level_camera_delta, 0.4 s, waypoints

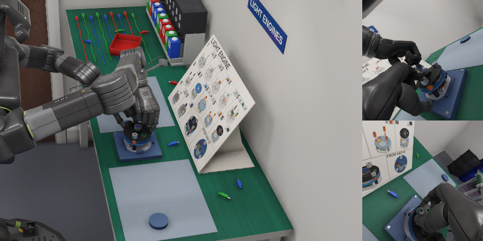R -15 1161 1492, 0 100 0, 49 0 -87, 11, tips 15 29 124, 15 65 126, 7 44 64, -9 40 57, -22 41 51. L -81 1185 1522, 45 84 -30, -70 54 47, 29, tips 15 -16 124, 15 -77 126, 6 -44 74, -10 -40 66, -21 -39 60. Base. Camera 1246, 5 60 79, 100 -8 0

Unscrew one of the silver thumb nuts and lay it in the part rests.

R500501499500583501501t500500500i500500499m499499509r499500507l501499507 L501503500501500501498t500500500i501504500m500500501r500501500l500499500 B500500500
